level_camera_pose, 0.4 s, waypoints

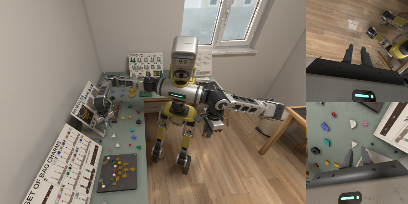R -313 730 637, 4 100 -4, -75 0 -66, 25. L 262 560 445, -1 100 1, -12 -1 99, 24. Base. Camera 877, -1 63 78, 100 1 0
R422682409504600496425500434025 L566640361499600501488499599024 B500500500

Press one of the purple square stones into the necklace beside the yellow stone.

R422682410505600495424500435025 L565640361 B500500386
